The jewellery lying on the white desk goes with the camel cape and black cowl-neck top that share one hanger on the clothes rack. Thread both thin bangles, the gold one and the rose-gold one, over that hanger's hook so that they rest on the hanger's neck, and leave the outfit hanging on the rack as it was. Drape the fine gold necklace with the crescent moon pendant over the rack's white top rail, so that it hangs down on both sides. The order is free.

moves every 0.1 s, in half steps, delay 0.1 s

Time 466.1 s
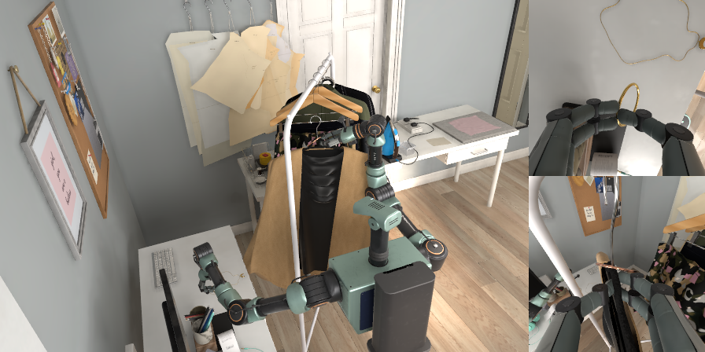C532 R539707640416541536539499592000t500493643i512508647m488503644e595762613 L402858588500600501591500542000t500509629i512495631m488494631e445825525

L503454538515506503500
L502440553521508505500
L503428563525510505500
L504418568527512507500
L505414567527512507500
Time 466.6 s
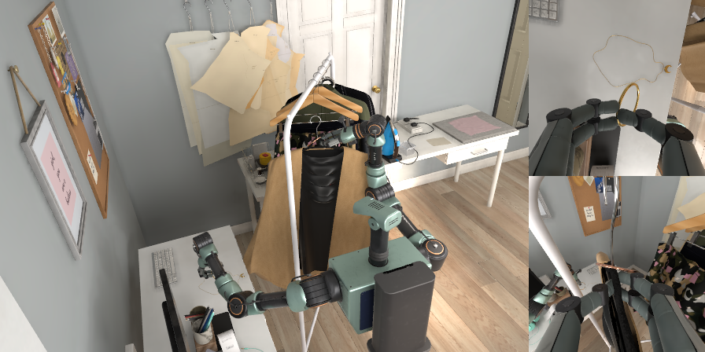C532 R540707640416541536539499592000t500493643i512508647m488503644e595762613 L402844602497598518594496535000t500509629i512495631m488494631e445822532

L507412563527510507500
Ri500485494m500483490 L508408562526510508500
L511404558526512508500
L514404554526512508500
L516402550525512510500
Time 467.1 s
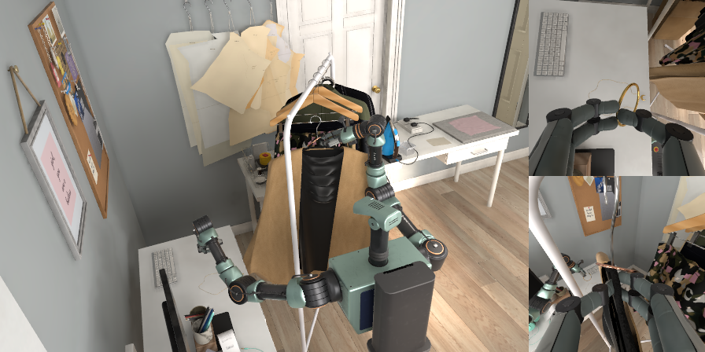C532 R540708640416541536539499592000t500493643i512508647m488503644e595762613 L403821620494591541597496524000t500509629i512495631m488494631e446814543

L515402545525512510500
L516400543525512510500
L519396540524510512500
L522398535524510512500
L526392533524512512500
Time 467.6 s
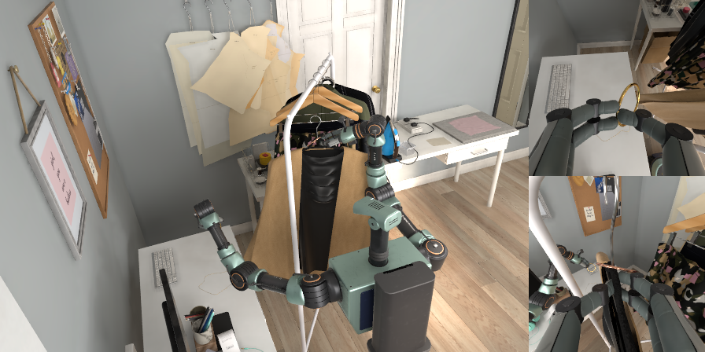C532 R539707640416541536539499592000t500493643i512508647m488503644e595762613 L407795632491580560599501513000t500509629i512495631m488494631e448805553

L528394527524512512500
L527394524522510513500
L530396521522510513500
L532394517521510515500
L535392512521510515500
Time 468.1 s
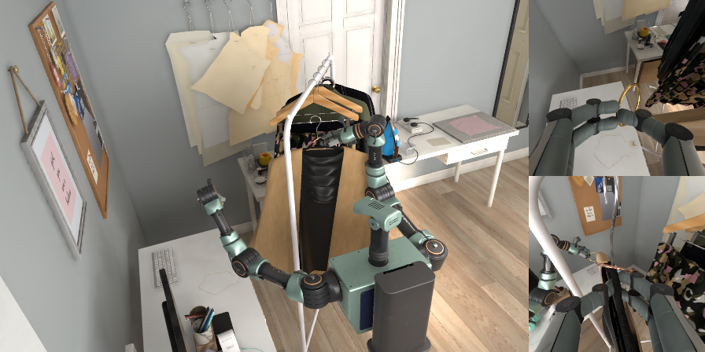C532 R539707640416541536539499592000t500493643i512508647m488503644e595762613 L414765641490563577599512503000t500509629i512495631m488494631e452791561

L536394511520510514500
L539392507521510515500
L539394503521510515500
L543394498520510516500
L545396495520510516500
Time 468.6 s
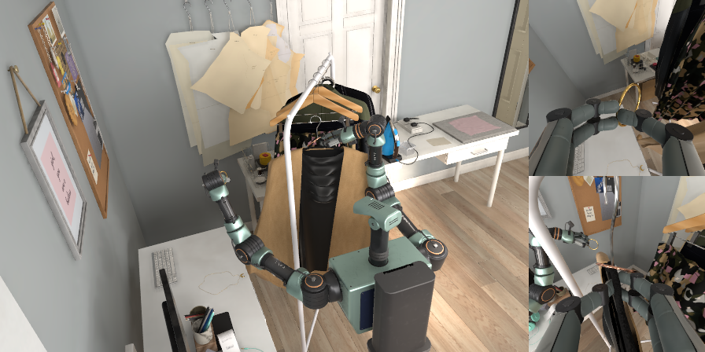C532 R540707640416541536539499592000t500493643i512508647m488503644e595762613 L422740643490549587597523498000t500509629i512495631m488494631e456781565

L548396494520510516500
L550396491522508518500
L551400487519508518500
L553402483519508518500t500495498i500506496m500507496
L555402480519508518500
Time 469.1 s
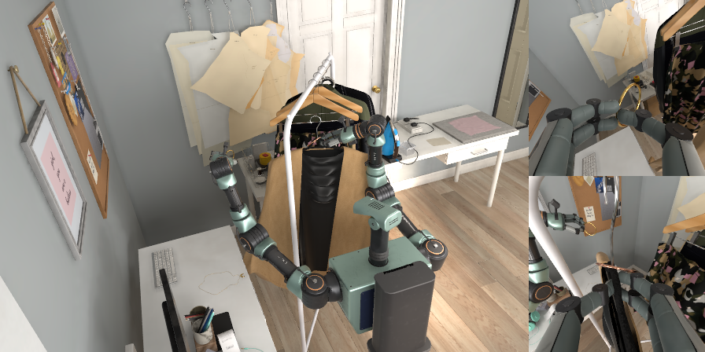C532 R540707640416541536539499592000t500493643i512508647m488503644e595762613 L435711642491530595591540496000t500509629i512495631m488494631e463767568

L558402479520508521500
L562404477520508521500
L564410474520506521500
L567410471520506521500
L568412469520506521500
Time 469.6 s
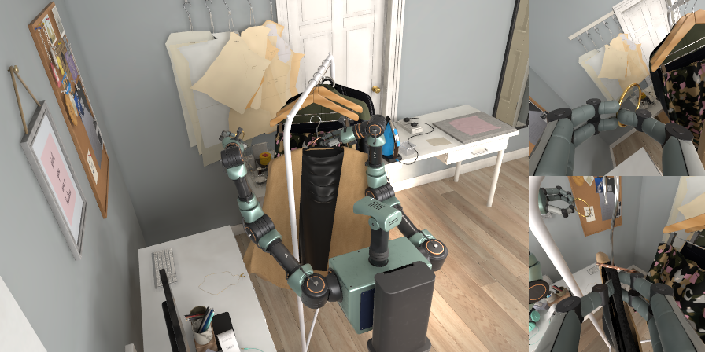C532 R540707640416541536539499592000t500493643i512508647m488503644e595762613 L450687636494512599582557498000t500509629i512495631m488495631e470757570

L572414467518508523500
L574418466518506523500
L577422466518506523500
L583426465519506525500
L587432466518506527500
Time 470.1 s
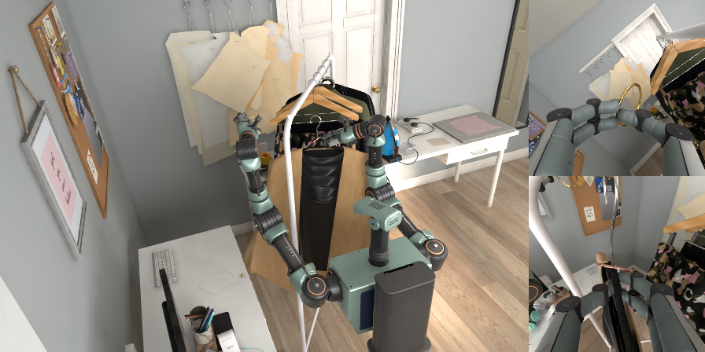C532 R540707640416541536539499592000t500493643i512508647m488503644e595762613 L467668629498496600570571504000t500509629i512495631m488495631e477749570

L590436465518504527500
L593442467518504527500
L598450471519506528500
L602462476518506530500
L602476483517506529500
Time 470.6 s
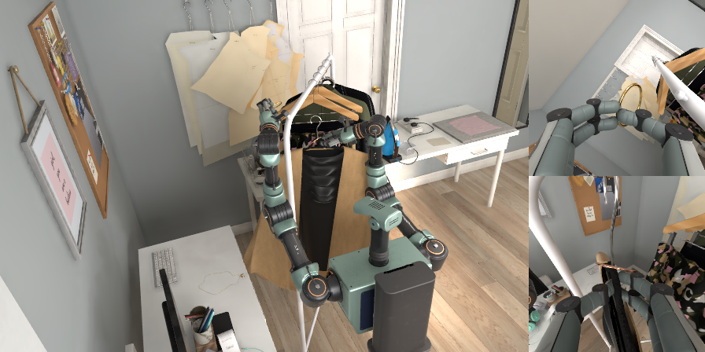C532 R540707640416541536539499592000t500493643i512508647m488503644e595762613 L491653622506481598551585514000t500509629i512495631m488495631e488743572

L605490493517508529500
L603508503514508529500
L596526513511508527500
L586540523508508523500
L572548530506508519500
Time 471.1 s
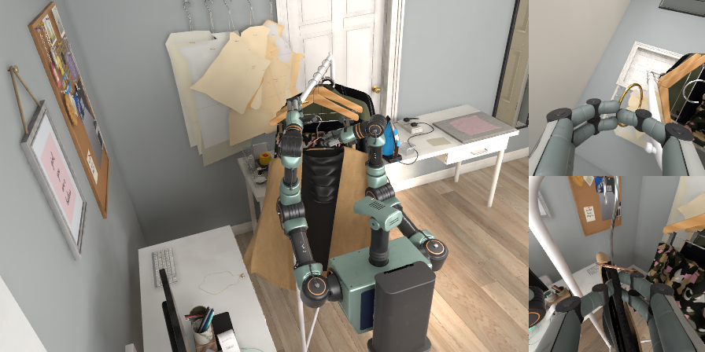C532 R540707640416541536539499592000t500493643i512508647m488503644e595762613 L517655623518472594530593522000t500509629i512495631m488495631e500747579

L558552533503506514500
L540548533500504510500
L530540533500504507500
L519528528
L514518519
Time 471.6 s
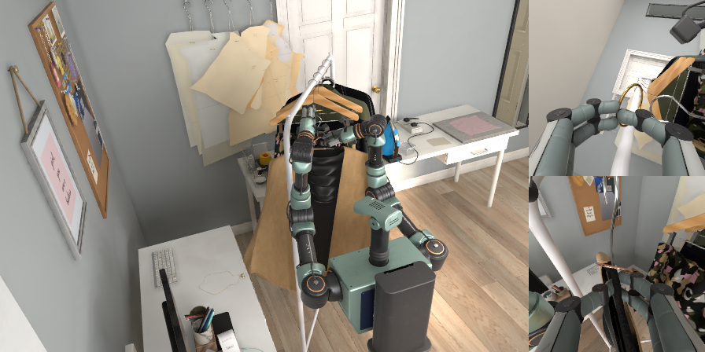C532 R540707640416541536539499592000t500493643i512508647m488503644e595762613 L529667633525473593521595523000t500509629i512495631m488495631e510761586

L508510510
L504504505
L502500501
hold
hold
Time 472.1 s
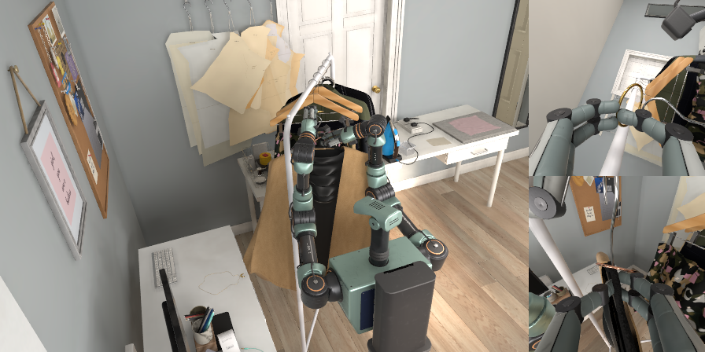C532 R540707640416541536539499592000t500493643i512508647m488503644e595762613 L530670636525473593521595523000t500509629i512495631m488495631e512764588

hold
Lm500507494
Ri500484493m500484491
L501498491
hold
hold
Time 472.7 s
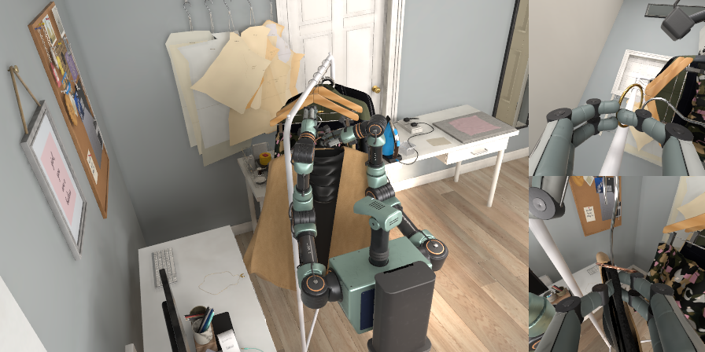C532 R540708640416541536539499592000t500493643i512508647m488503644e595762613 L530670636525473593521595523000t500509629i512495631m488495631e512764588

L501498496
hold
hold
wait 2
L502500497
L502502497
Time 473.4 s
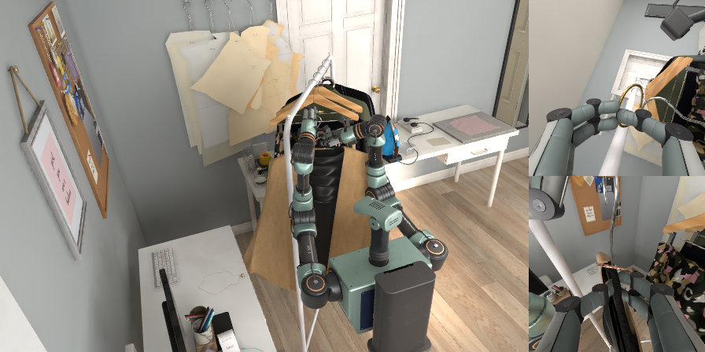C532 R540707640416541536539499592000t500493643i512508647m488503644e595762613 L530670636525473593521595523000t500509629i512495631m488495631e512764588

L504510498
L504516498
L504522498
L503524495
L503524492
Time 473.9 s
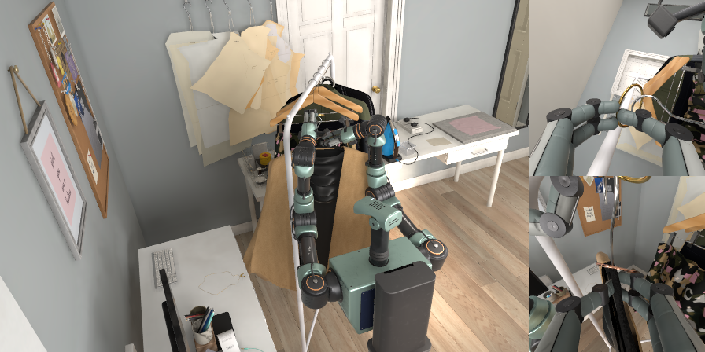C532 R540707640416541536539499592000t500493643i512508647m488503644e595762613 L531674637525473593521595523000t500509629i512495631m488495631e513768589

L503524492
L502526494
L502526494
L503528495
L503530495
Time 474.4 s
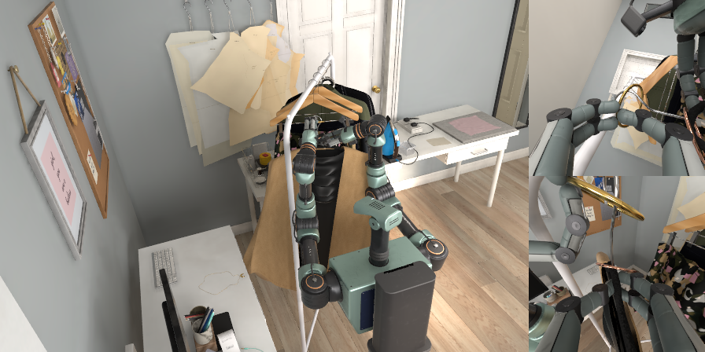C532 R540707640416541536539499592000t500493643i512508647m488503644e595762613 L531682636525472593521595523000t500509629i512495631m488495631e515775590

L503530492
L503532492
L503534495
L503530495
L502522494
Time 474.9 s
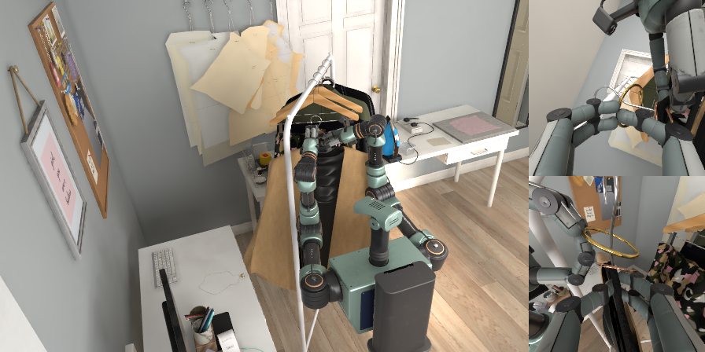C532 R540707640416541536539499592000t500493643i512508647m488503644e595762613 L531691636525472593521595523000t500509629i512495631m488495631e519784591

L502514494t500496499i500506495m500507495
hold
hold
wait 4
Lt500497499i500504497m500505497
Lt500499500i500501499m500501499
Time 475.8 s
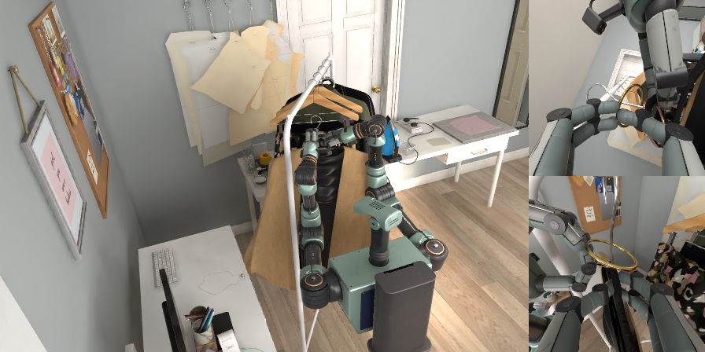C532 R540707640416541536539499592000t500493643i512508647m488503644e595762613 L531694636525473593521595522000t500509629i512495631m488495631e520788591

Lt500501500i500499500m500499500
Lt500503500i500497500m500497500
Lt500504500i500496500m500496500
Lt500506500i500492500m500493500
Lt500513501i500485500m500486500
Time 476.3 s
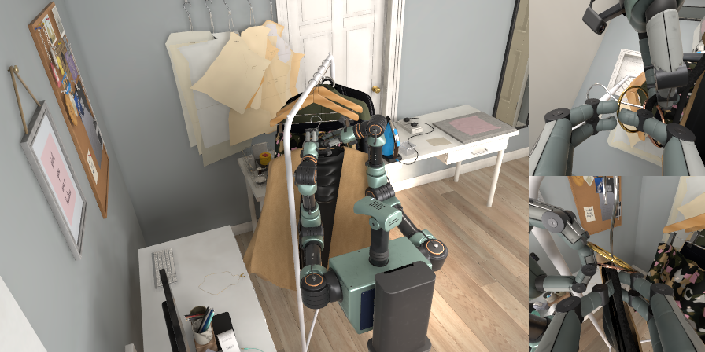C532 R540707640416541536539499592000t500493643i512508647m488503644e595762613 L531694636525473593521595522002t500512629i512493631m488492631e520788591

Lt500514500i500484500m500485500
Li500488500
hold
hold
hold
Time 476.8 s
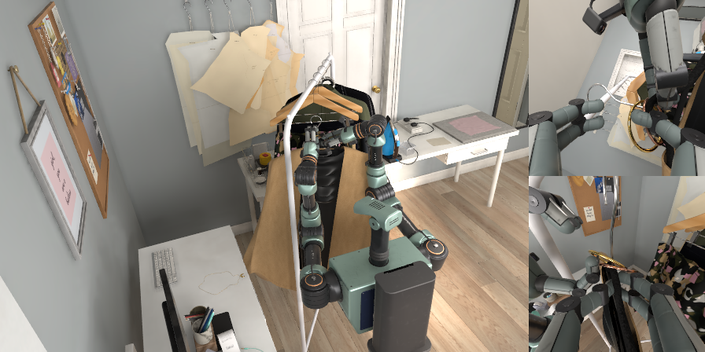C532 R540708640416541536539499592000t500493643i512508647m488503644e595762613 L531694636525473593521595523033t500526629i512476631m488477631e520788591

hold
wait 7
L502498494
L501498491
L499498487
L497498483497500501500
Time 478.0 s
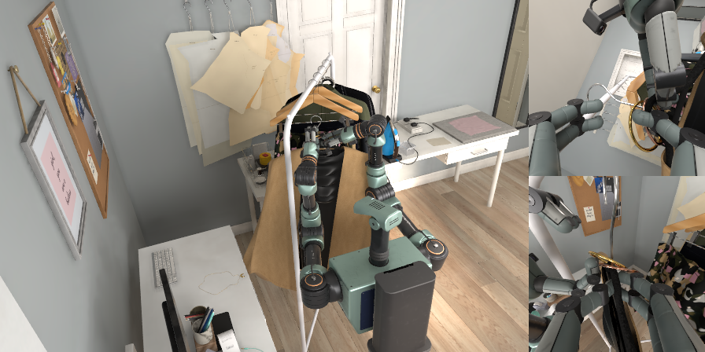C532 R540707640416541536539499592000t500493643i512508647m488503644e595762613 L531694635525473593521595522035t500527629i512475631m488476631e520788591

L497496476496500502500
L494494467496500502500t500499500
L491488460494500501500t500498500
L485480451494500501500
L478474441496500502500t500499500
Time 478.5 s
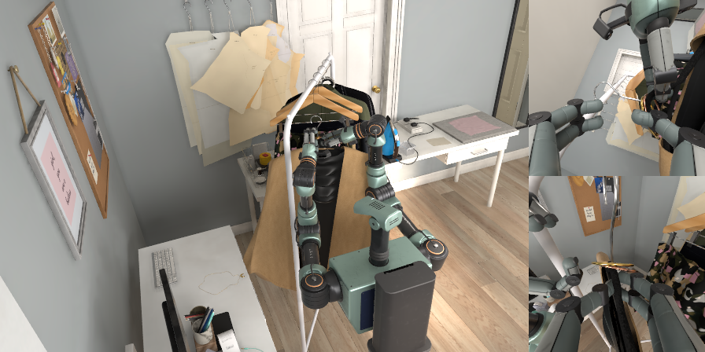C532 R540708640416541536539499592000t500493643i512508647m488503644e595762613 L529693628525477594520596519033t500526629i512475631m488476631e517784591

L470472431499498502500
L463472421502496501500
L452476411506496499500
L445484411505494496500
L436496414502492494500
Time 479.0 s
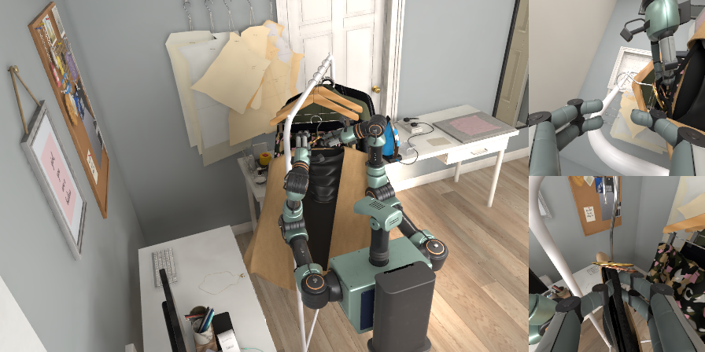C532 R540707640416541536539499592000t500493643i512508647m488503644e595762613 L519687609523475594519596520033t500526629i512475631m488476631e500772588

L430508422497490491500
L426520439493488485500
Rt500520488i500484492m500485492 L425530460488488482500
L423540481483488479500
L425544499479488474500
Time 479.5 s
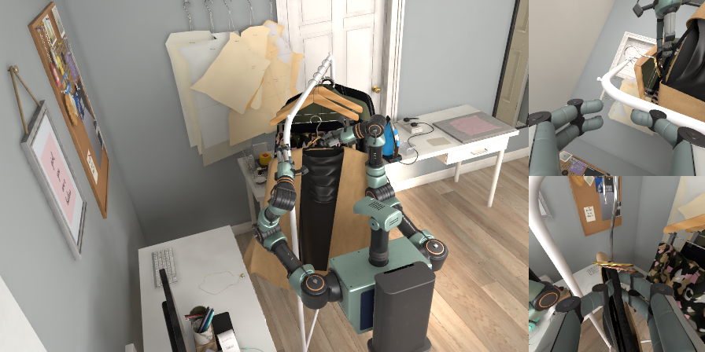C532 R540707640416541536539499592000t500493643i512508647m488503644e595762613 L499692594510479597529594517033t500526629i512475631m488476631e474768577

L428548516479488471500
L435550528479488471500
L439550535479488471500
L442552538478490472500
L443556543477490470500
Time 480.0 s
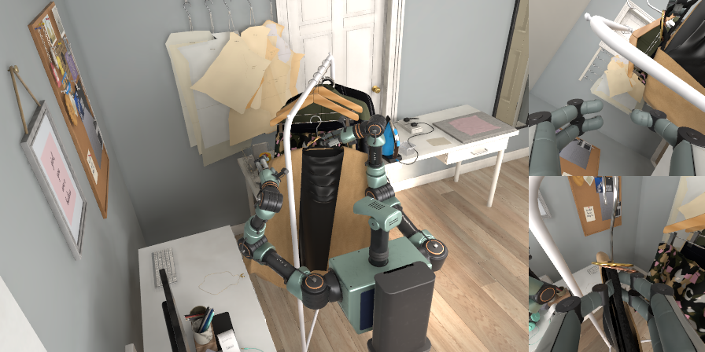C532 R540707640416541536539499592000t500493643i512508647m488503644e595762613 L480706601496497600552585504033t500526629i512475631m488476631e459777568

L444560546479488471500
L444566549479486471500
L447568548479486471500
L447572548479486471500
L451574546479488474500
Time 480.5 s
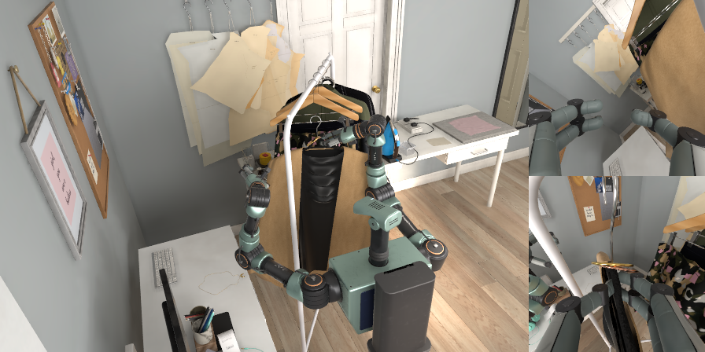C532 R540708640416541536539499592000t500493643i512508647m488503644e595762613 L464724614488519597573568496033t500526629i512475631m488476631e455788565

L453580547479486474500
L454584546479486474500
L458586544480486476500
L459586538479486478500
L462590534479484478500
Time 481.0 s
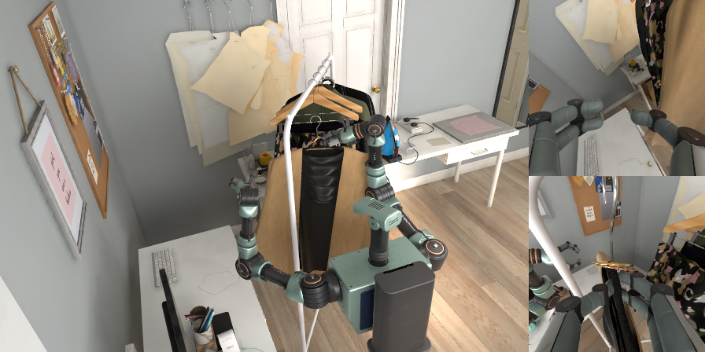C532 R540708640416541536539499592000t500493643i512508647m488503644e595762613 L451747627483540590588548495033t500526629i512475631m488476631e454800562

L466592532480484479500
L468594529481484482500
L467598526481484482500
L471598521481486482500
L473600518480484484500
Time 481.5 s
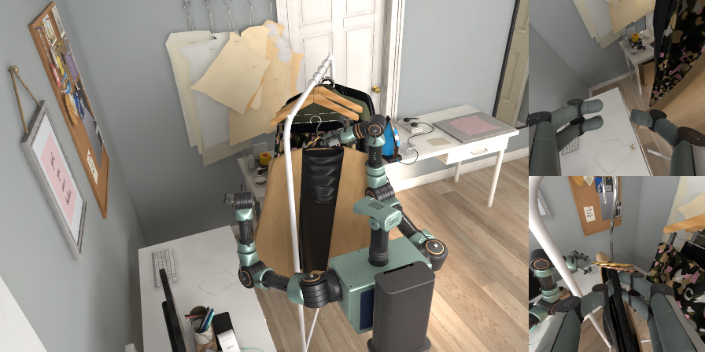C532 R540707640416541536539499592000t500493643i512508647m488503644e595762613 L441773636481559578595530500033t500526629i512475631m488476631e456811560

L476600513480484486500
L479600510480486486500
L479604505480486486500
R505492493 L482604502480484486500
R503488492 L485604497481484489500
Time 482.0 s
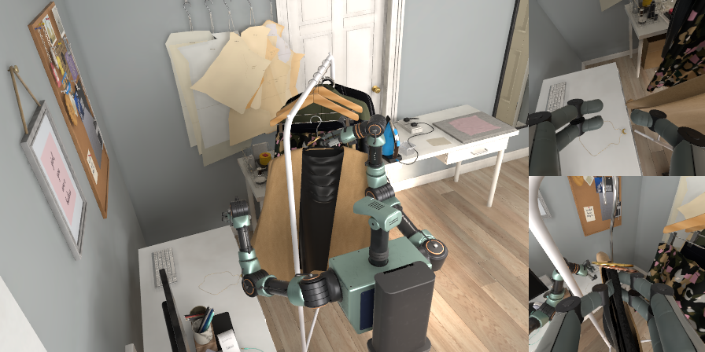C532 R540707640416541536539499592000t500493643i512508647m488503644e595762613 L434802639481575563598518509033t500526629i512475631m488476631e458821557

R501482488 L487602494480486491500
R497472483 L488604489480486491500
R493462478500502500500 L490604486480486491500
R489454473 L494600481481488492500
R489448470 L496600478481488492500
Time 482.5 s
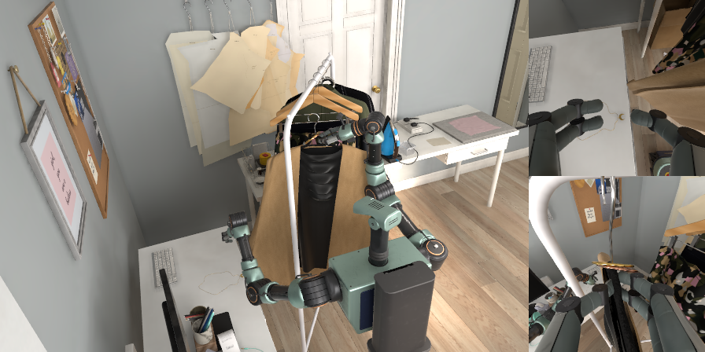C532 R537702637417542536539499592000t500493643i512508647m488504644e594757611 L430830637481587546598511519033t500526629i512475631m488476631e462830554

R487444474501502503500 L498594474480488494500
R487442476501502503500 L501592474480488494500
R488444479 L502588477482490495500
R487444484 L503582482485490497500
R486450488 L505574489486492495500
